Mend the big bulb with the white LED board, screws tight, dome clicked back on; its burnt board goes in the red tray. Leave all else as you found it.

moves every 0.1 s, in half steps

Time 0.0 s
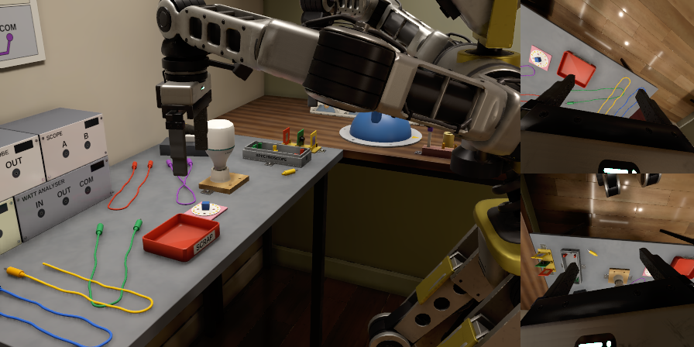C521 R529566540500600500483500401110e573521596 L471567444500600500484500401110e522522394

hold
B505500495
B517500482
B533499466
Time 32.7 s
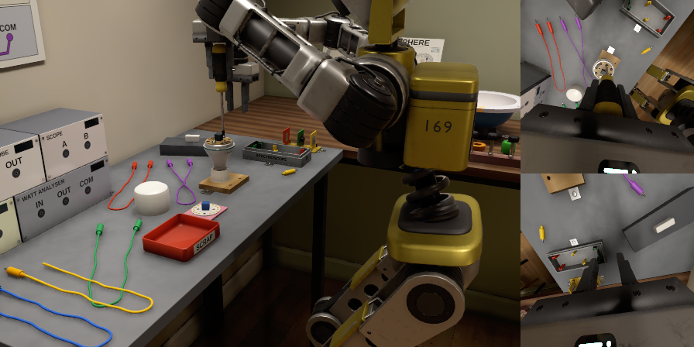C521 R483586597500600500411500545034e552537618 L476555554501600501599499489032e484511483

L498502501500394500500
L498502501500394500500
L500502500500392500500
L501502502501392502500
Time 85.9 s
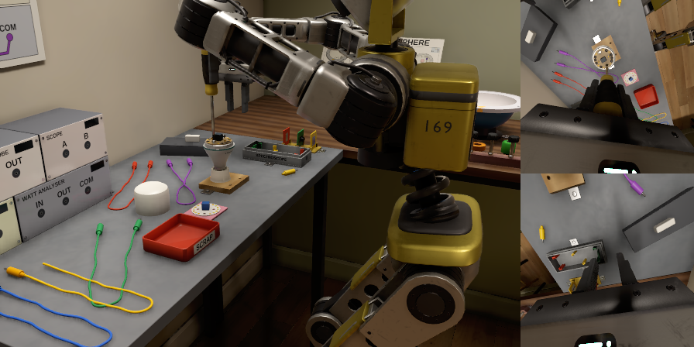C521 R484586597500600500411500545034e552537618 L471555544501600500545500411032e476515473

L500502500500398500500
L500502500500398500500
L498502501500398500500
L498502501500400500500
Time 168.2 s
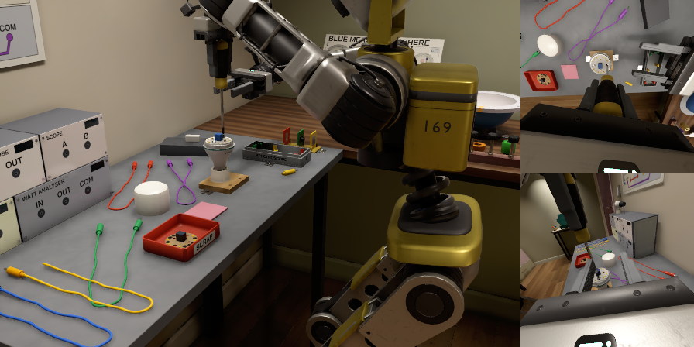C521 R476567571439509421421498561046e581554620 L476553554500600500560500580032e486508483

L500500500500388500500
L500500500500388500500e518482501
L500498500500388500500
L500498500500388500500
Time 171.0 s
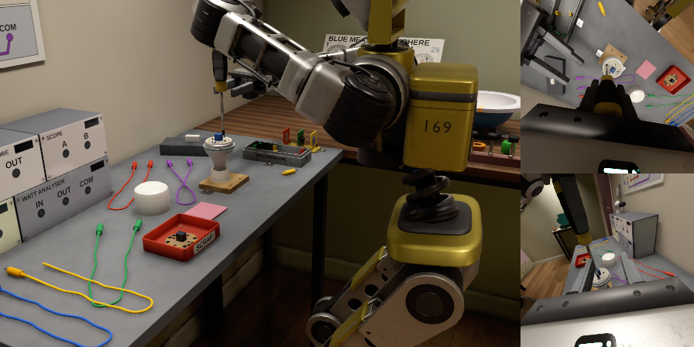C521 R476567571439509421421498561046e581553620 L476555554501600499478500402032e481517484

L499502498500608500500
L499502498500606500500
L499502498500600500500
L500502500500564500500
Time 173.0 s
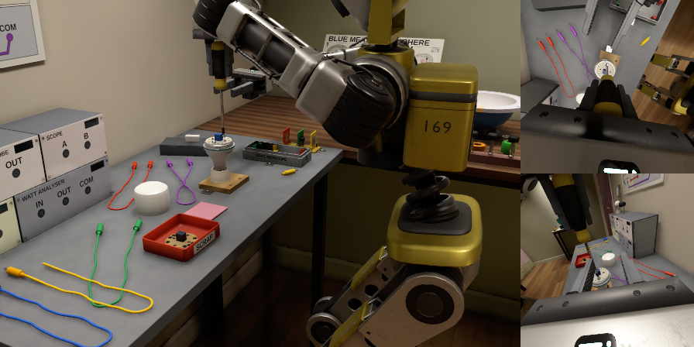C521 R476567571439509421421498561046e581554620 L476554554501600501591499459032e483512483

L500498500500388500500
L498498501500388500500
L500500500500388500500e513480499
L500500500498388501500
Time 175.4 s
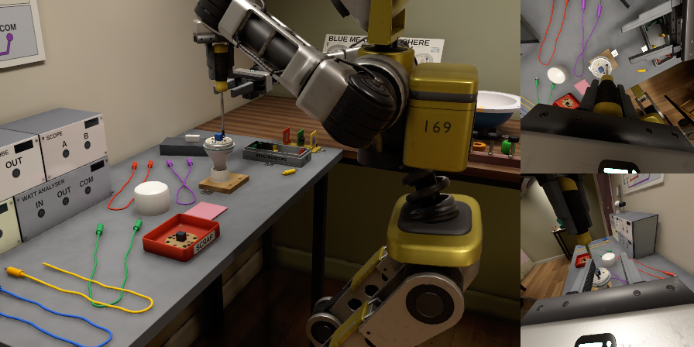C521 R476567571439509421421498561046e581554620 L476555554500600500598500520032e484511483

L500502500500608500500
L500502500500606500500
L500502500500606500500e496508500
L500502500500608500500
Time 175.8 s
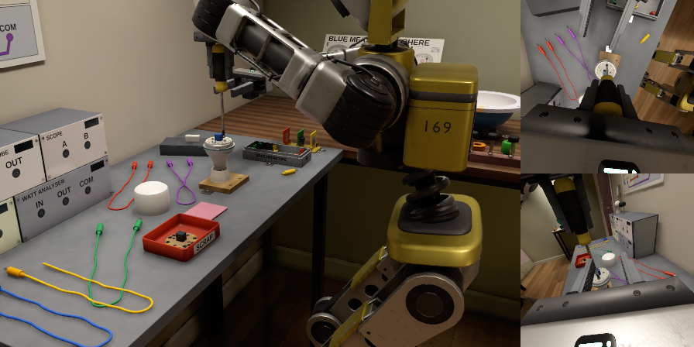C521 R476567571439509421421498561046e581554620 L476555554500600500583500444032e482513483

L500502500500608500500
L500502500499606498500
L500502500499606498500
L500502500500608500500
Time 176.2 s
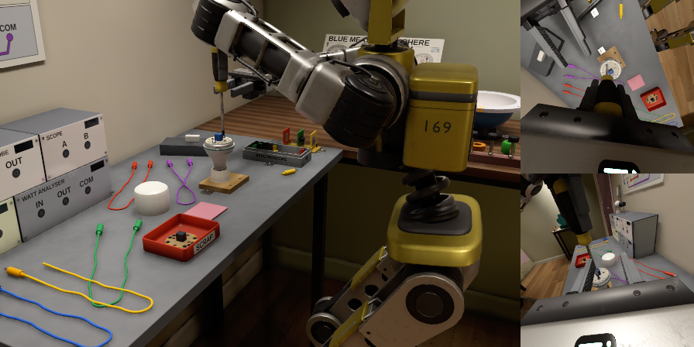C521 R476567571439509421421498561046e581554620 L476555554501600499518499402032e481516484

L499502498500608500500
L499502498500606500500
L499502498500606500500
L500502500500608500500
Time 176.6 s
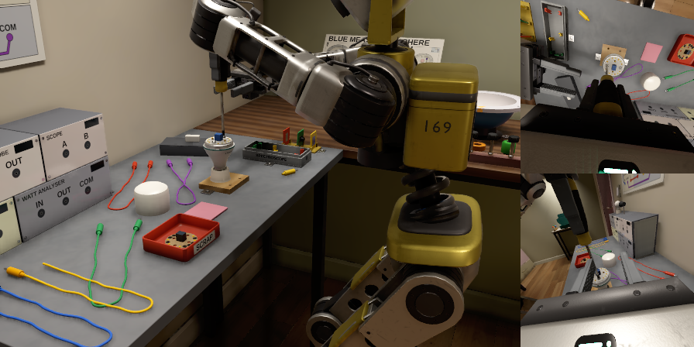C521 R476567571439509421421498561046e581554620 L476555554500600500442500419032e480518484

L498500501500598500500
L500486500500546500500
L500470500500488500500
L500474500500436500500
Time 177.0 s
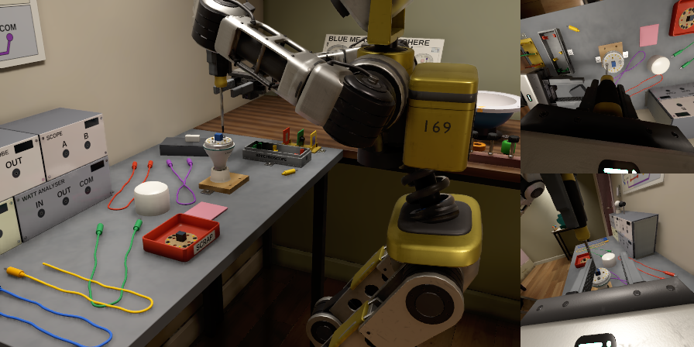C521 R476567571439509421421498561046e581554620 L476552554501600499427500431032e481518485

L500488500500404500500e508482498
L500498500500390500500e506484495
L500496500500388500500
L500498500500388500500
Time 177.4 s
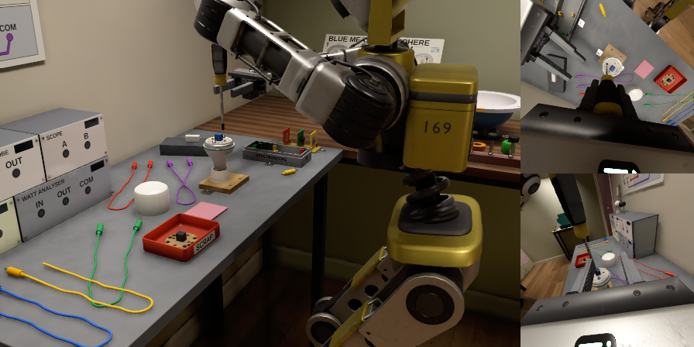C521 R476567571439509421421498561046e581554620 L476551554501600500500500400032e483515484

L500498500500388500500
L500498500500390500500
L500498500500390500500
L500498500500388500500
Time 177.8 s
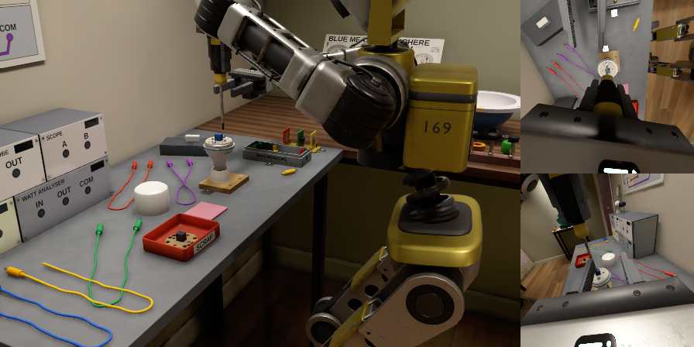C521 R476567571439509421421498561046e581554620 L476551554501600500574499432032e483513484

L500498500500388500500
L500498500500388500500
L500498500498388501500
L500498500498388501500e513482499
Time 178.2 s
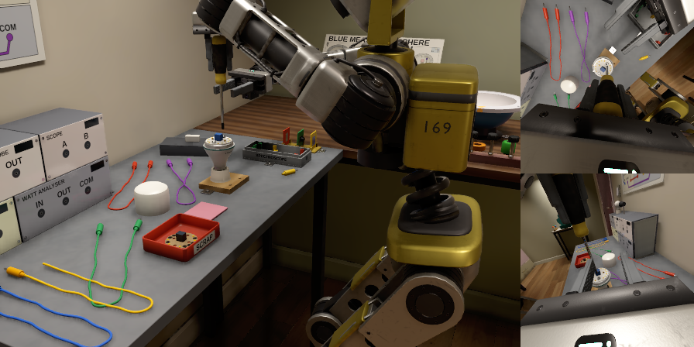C521 R476567571439509421421498561046e581554620 L476551554501600501600499499032e484511483

L501498502500388500500
L500498500500388500500
L500498500500388500500
L500498500500388500500
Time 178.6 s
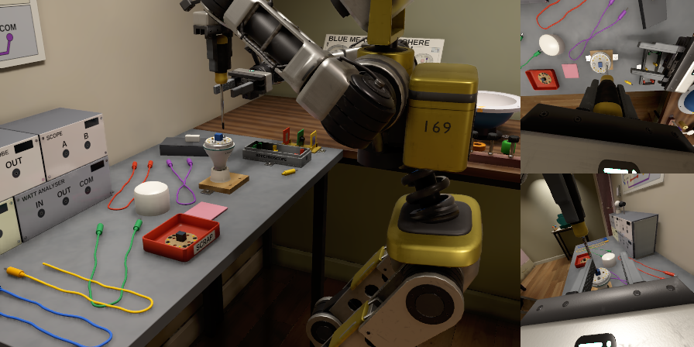C521 R476567571439509421421498561046e581554620 L476550554500600501560499580032e487507483

L500498500500388500500
L500498500500388500500
L499498498498388501500
L499498498498388501500e520484504
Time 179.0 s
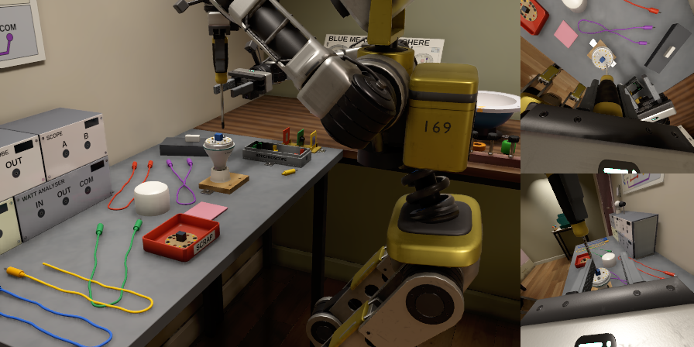C521 R476567571439509421421498561046e581554620 L476550554499600500481500598032e489505483

L498498501500396500500
L500498500500436500500
L500498500500476500500
hold
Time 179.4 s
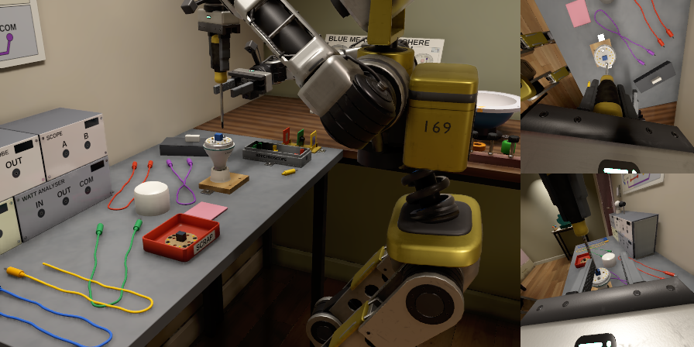C521 R476567571439509421421498561046e581554620 L476550554499600500444500583032e491503484

hold
hold
L502514499
L502526499500498500500
L500526500500492500500
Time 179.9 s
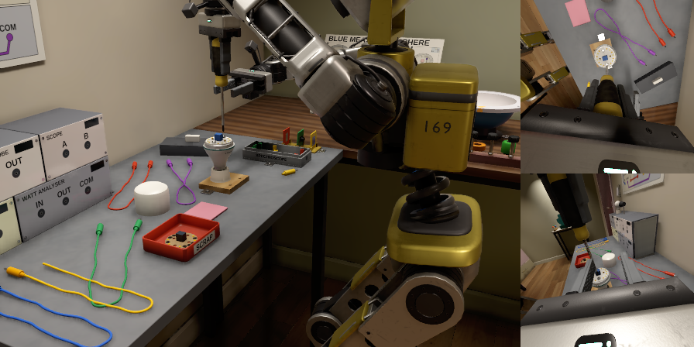C521 R476567571439509421421498561046e581554620 L476553554499600500444500583032e491503483

L500520500500496500500
L500512500500536500500
L498504501500582500500
L498502501500604500500
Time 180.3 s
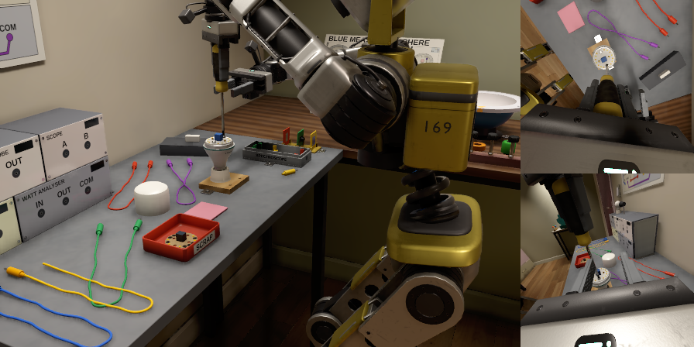C521 R476567571439509421421498561046e581554620 L476555554499600500467500594032e489505483

L498502501500608500500
L500502500500608500500
L500502500500608500500
L501502502500608500500
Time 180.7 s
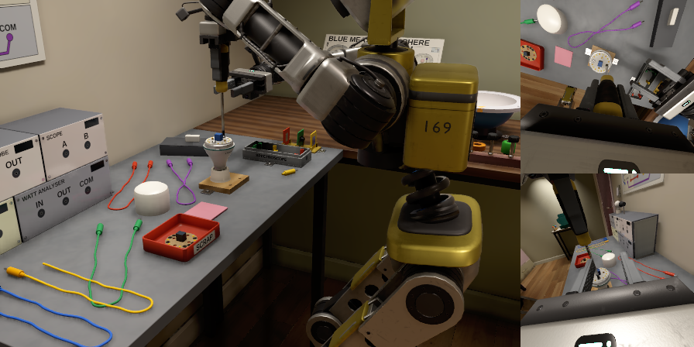C521 R476567571439509421421498561046e581554620 L476555554499600500545500589032e486508482

L499502503500606500500e493510499
L498502501502606499500
L500502500502608499500
L501502502500608500500
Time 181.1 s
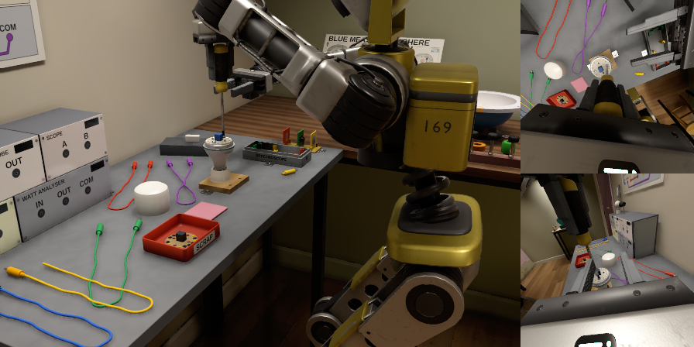C521 R476567571439509421421498561046e581554620 L476555554500600501595500530032e484511482

L501502502500606500500
L500502500502606499500
L500502500502608499500
L500502500500608500500
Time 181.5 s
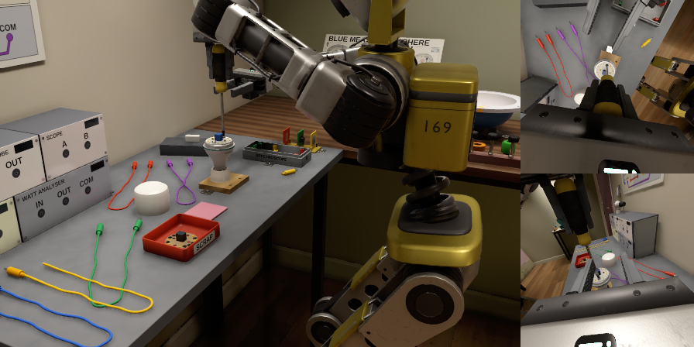C521 R476567571439509421421498561046e581554620 L476555554501600500588500453032e482514483

L501502502500606500500
L500502500500606500500
L500502500502608499500
L500502500502608499500
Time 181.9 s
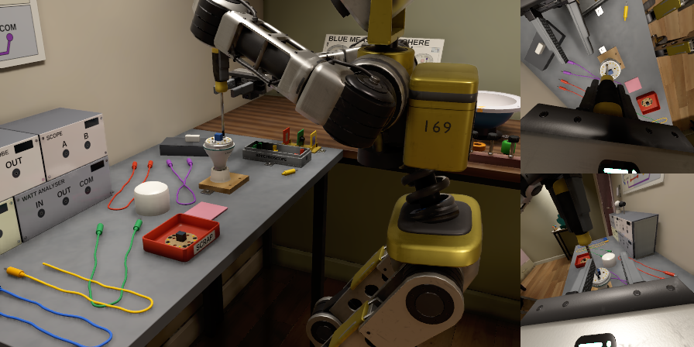C521 R476567571439509421421498561046e581554620 L476555554501600500527500404032e481517484

L500502500500606500500
L500502500500606500500
L500502500500608500500e498504501
L500502500500608500500
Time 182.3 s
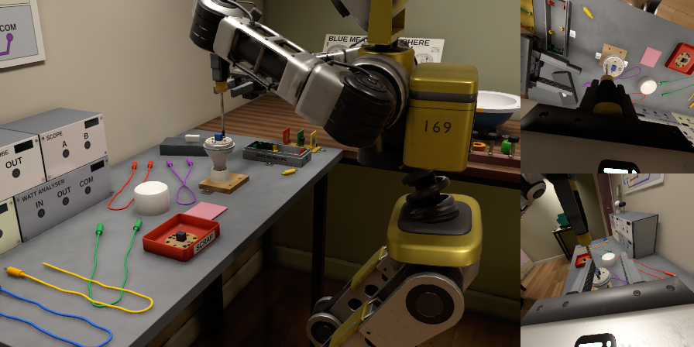C521 R476567571439509421421498561046e581554620 L476555554500600499450500413032e480518484

L498502501500598500500
L498494501500546500500
L500488500500486500500
L500488500500436500500
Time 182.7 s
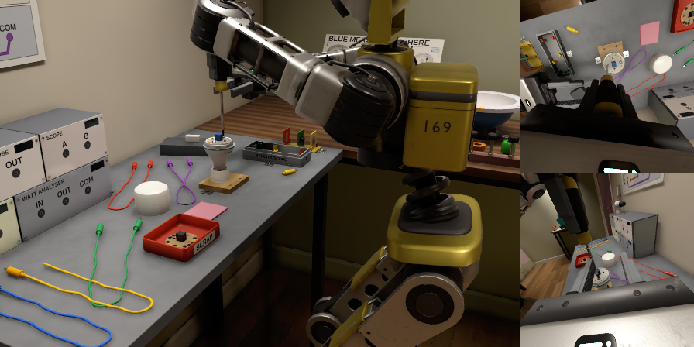C521 R476567571439509421421498561046e581554620 L476554554500600499424500435032e480518485

L500494500500404500500
L500498500500392500500
L500498500500390500500
L500500500500388500500
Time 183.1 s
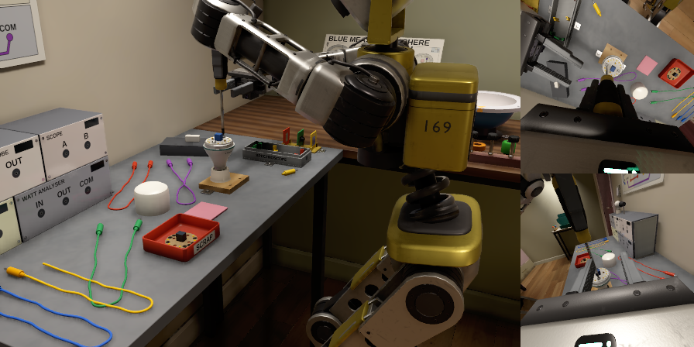C521 R476567571439509421421498561046e581554620 L476554554501600499489499401032e481517484

L500500500500388500500
L500498500500388500500e506484495
L500498500500388500500
L500498500501388502500
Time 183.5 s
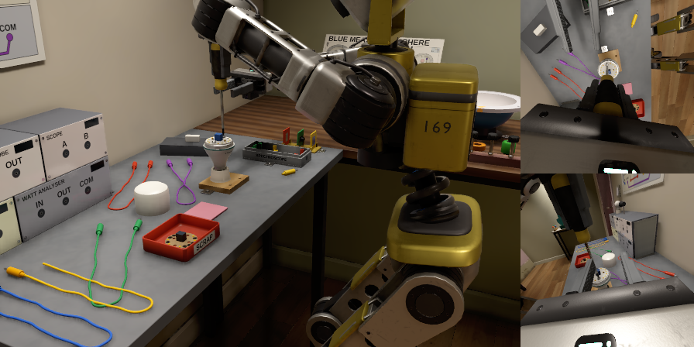C521 R476567571439509421421498561046e581554620 L476554554501600500558499419032e482514483

L500500500500388500500
L500500500500388500500
L498498501500388500500
L500498500500388500500
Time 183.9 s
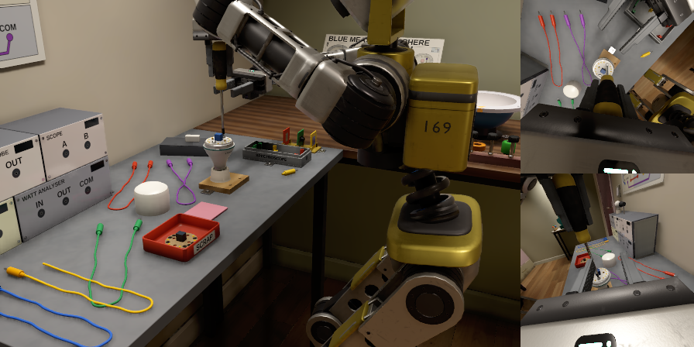C521 R476567571439509421421498561046e581554620 L476554554500600501600500499032e483512483

L500500500500388500500
L500500500498390501500e515480500
L500498500500390500500
L500498500500388500500
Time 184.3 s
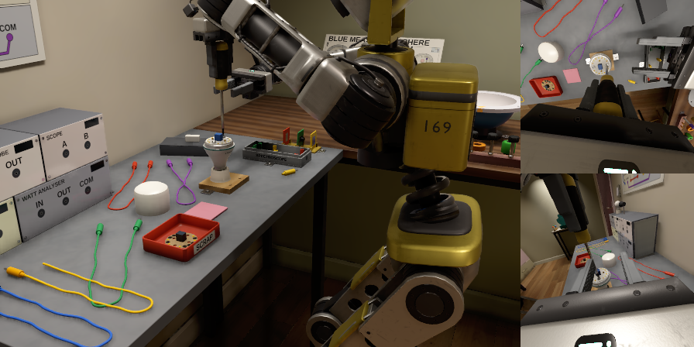C521 R476567571439509421421498561046e581554620 L476554554500600501568500573032e486508482

L499500498500388500500
L500498500500388500500
L502498499500388500500
L500498500500388500500
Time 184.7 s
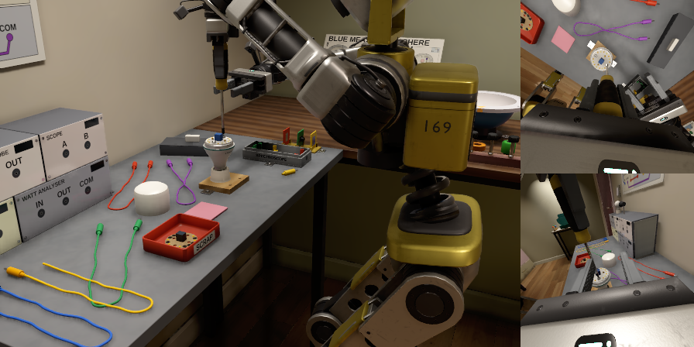C521 R476567571439509421421498561046e581554620 L476554554499600501491499600032e488505482

L500502500498394501500
L500508500498428501500
L500512500500472500500
L500510500502526499500
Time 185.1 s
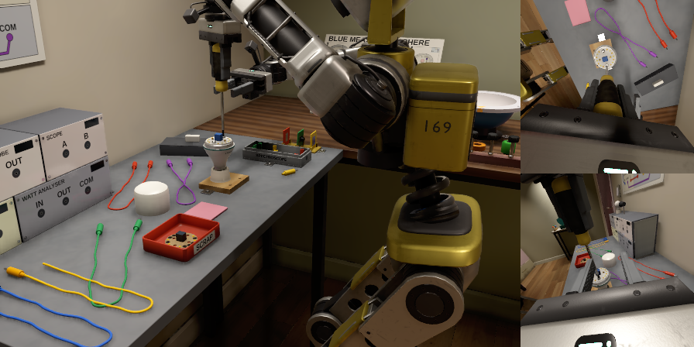C521 R476567571439509421421498561046e581554620 L476555554499600499442500582032e490504483

L498504501500568500500
L498502501500588500500
L498502501500592500500
L498502501500592500500
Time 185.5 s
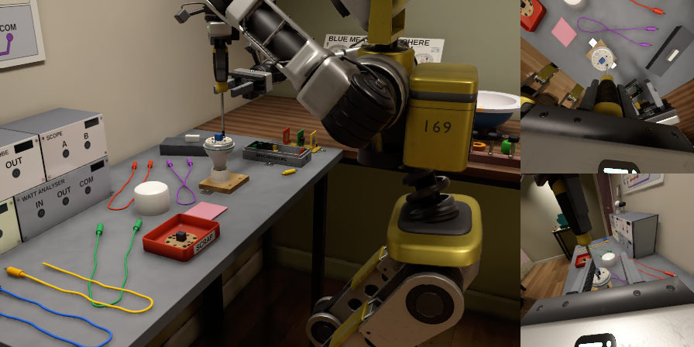C521 R476567571439509421421498561046e581554620 L476556554499600500496500600032e487506483

L500502500500592500500e493508499
L500502500500592500500
L501502502500592500500
L501502502500592500500
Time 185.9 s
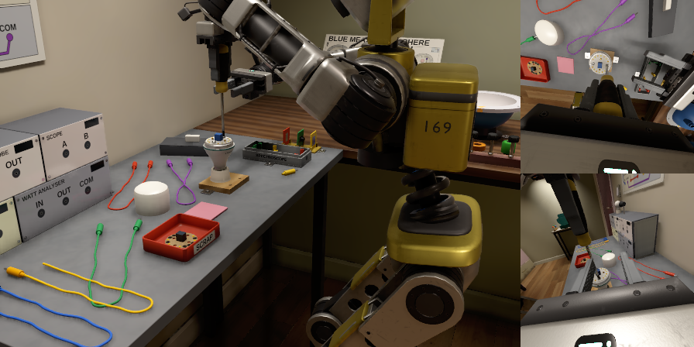C521 R476567571439509421421498561046e581554620 L476556554500600500560500580032e485509483

L500502500500584500500
L500502500502552499500
L498502501502520499500
hold
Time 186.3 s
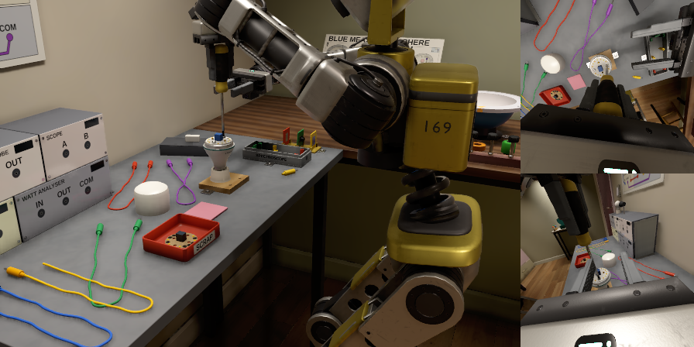C521 R476567571439509421421498561046e581554620 L476556554500600501587500549032e484510482

hold
L501494502500482500500
L500488500500462500500
L500488500500438500500
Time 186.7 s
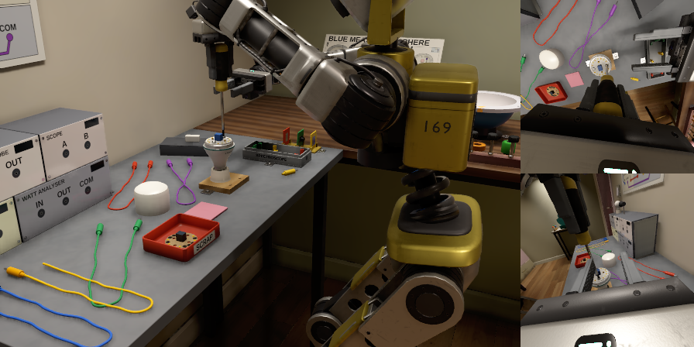C521 R476567571439509421421498561046e581554620 L476555554500600500580500560032e485510483

L500494500500416500500
L500498500500406500500
L500500500500404500500
L500500500498404501500e518482501
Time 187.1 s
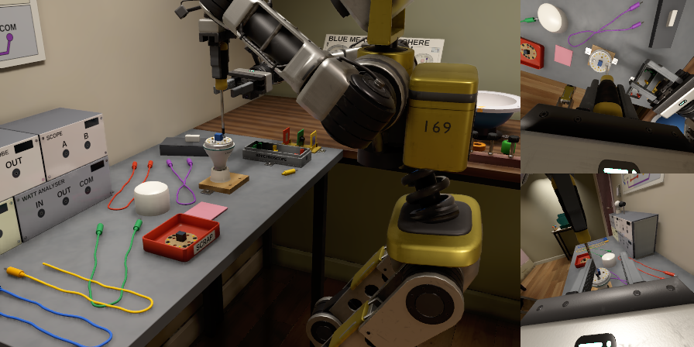C521 R476567571439509421421498561046e581554620 L476554554500600501526499597032e486507483

L499500498498404501500
L499498498501402502500
L502500499500408500500
L502506499500436500500
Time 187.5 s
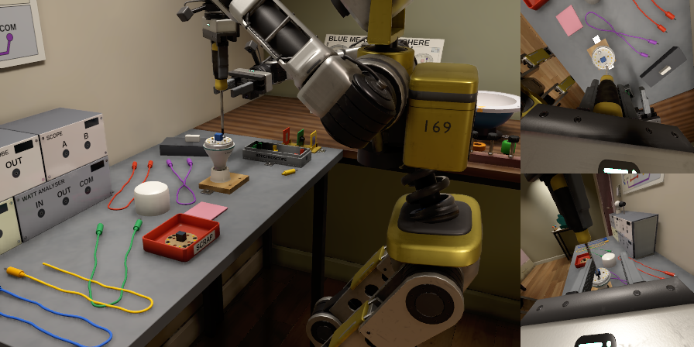C521 R476567571439509421421498561046e581554620 L476554554499600500457500590032e489504483

L500512500500476500500
L500508500500534500500
L498504501500582500500
L498502501500602500500
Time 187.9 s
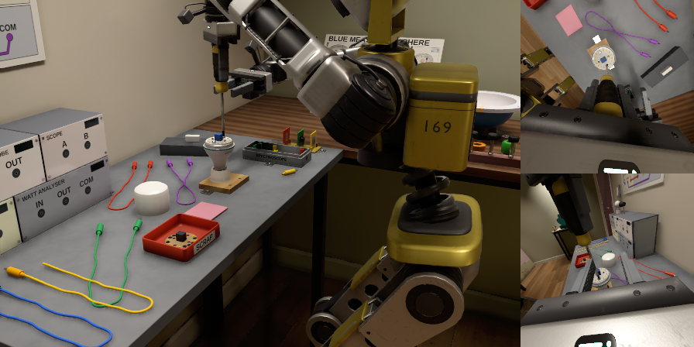C521 R476567571439509421421498561046e581553620 L476556554499600500473500596032e488505483

L498502501500606500500
L498502501502608499500
L500502500502608499500
L501502502500608500500
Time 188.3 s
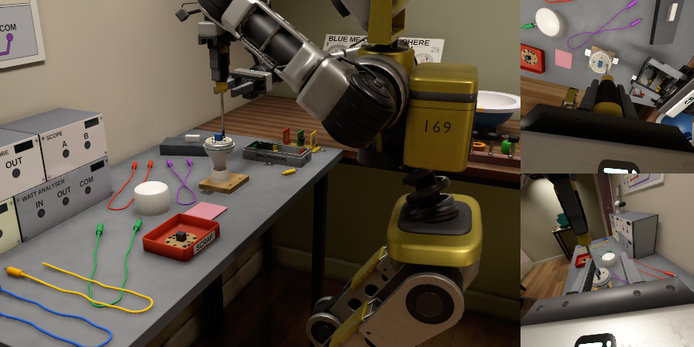C521 R476567571439509421421498561046e581554620 L476556554500600501549500587032e485509482

L501502502500608500500
L501502502500610500500
L500502500502602499500
L500502500502566499500
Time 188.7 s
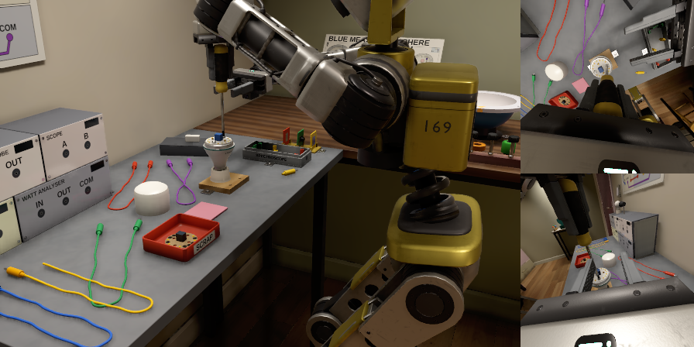C521 R476567571439509421421498561046e581554620 L476556554500600500596500528032e483512483

hold
L501502502500508500500
hold
hold
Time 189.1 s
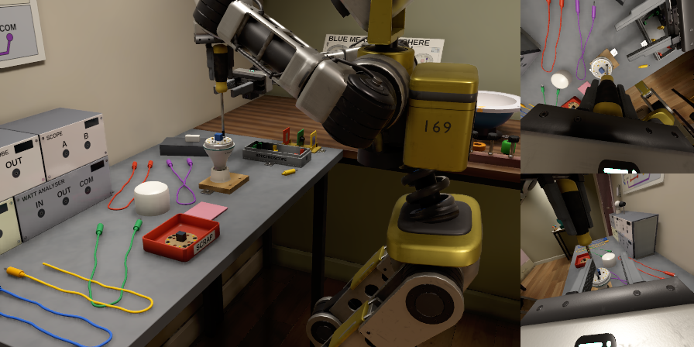C521 R476567571439509421421498561046e581554620 L476556554500600500598500518032e483512483

L500502500502536499500
L500502500502562499500
L500502500500546500500
L501502502500520500500
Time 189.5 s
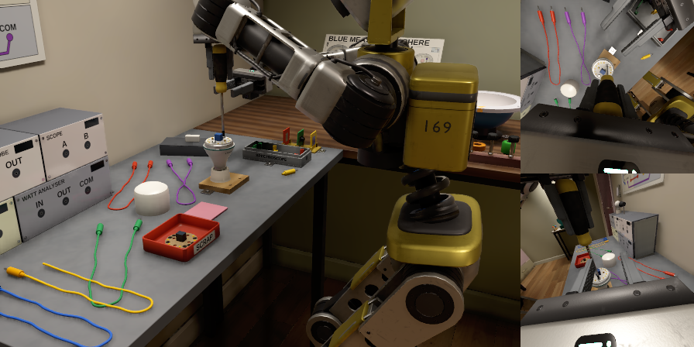C521 R476567571439509421421498561046e581554620 L476556554501600500600499492032e482513483

hold
hold
R500494496 L500496500500500500500e506490499
R500488491 L500488500e508488498
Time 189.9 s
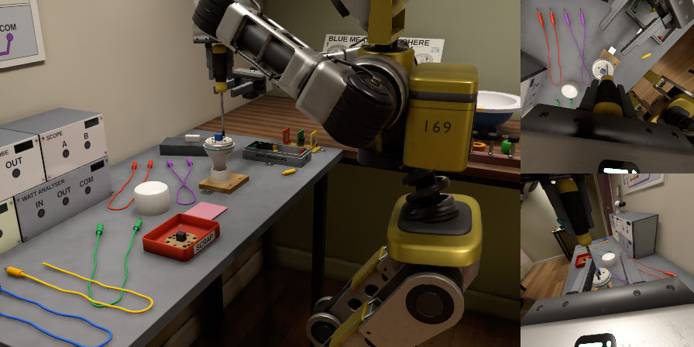C521 R476567571439509421421498561046e581553620 L476556554501600500600499491032e483513483

L500486500502534499500
R501496497 L502484499503572501500
L502482499503592501500
L502480499503596501500
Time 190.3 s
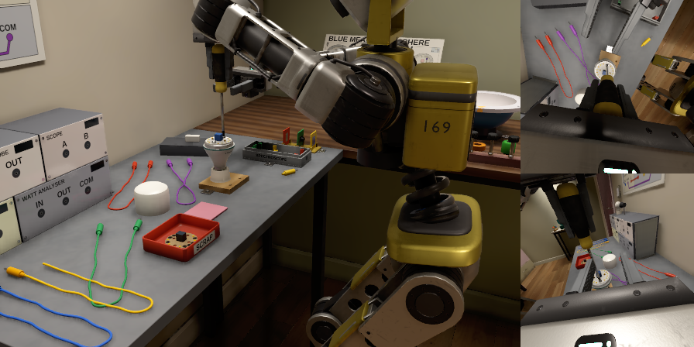C521 R476566570439509421421498561046e581553620 L476556554501600500588499453032e482514483

L502480499502598499500
L502478499502600499500
L504476498503600501500
L503474497503600501500
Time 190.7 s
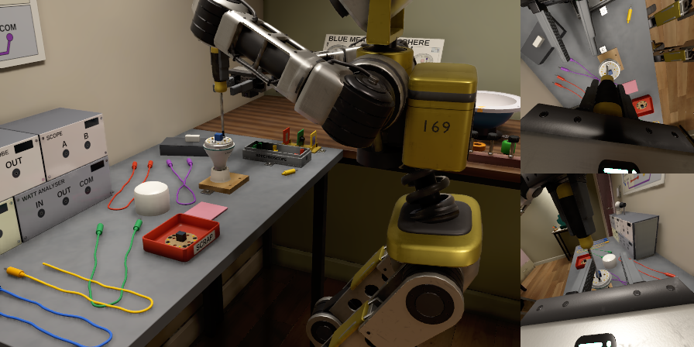C521 R476566570439509421421498561046e581553620 L476556554501600499538499408032e481516484

L503474497503600501500
L504470498503596501500
L502456499503568501500
L499444503507538501500
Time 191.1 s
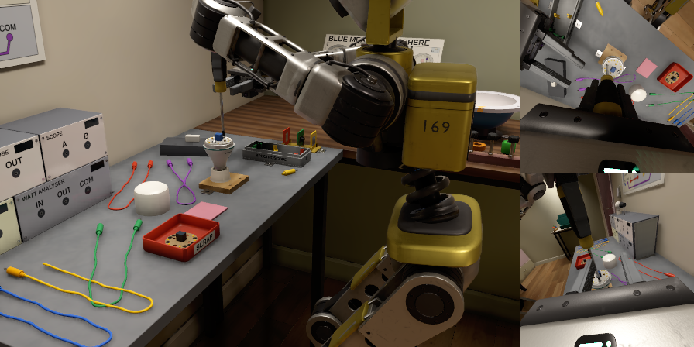C521 R475566570439509421421498561046e581553620 L475555554502600499481499402032e481518485

L488442512513528499500
L475492522512526497500
R496504502 L469520528513528494500
L481530520515530495500
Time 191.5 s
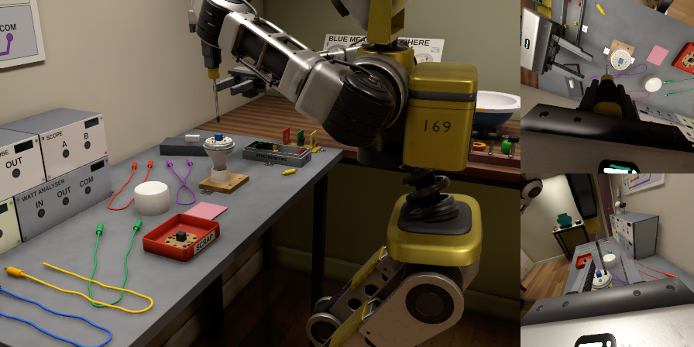C521 R476566570439509421421498561046e581553620 L471549558505600508461509408032e483517487

L491542513515532495500
L493554510515530495500
L496556506513524494500
L499546503509518496500
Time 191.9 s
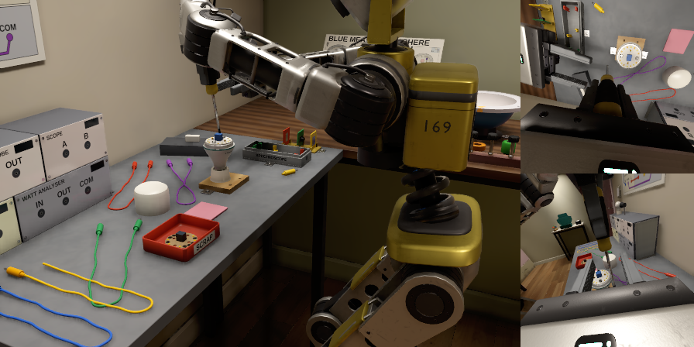C521 R476566570439509421421498561046e581553620 L469559560511598517443521420032e476525482

L501526502505510497500
hold
L500500500
hold
R499500498
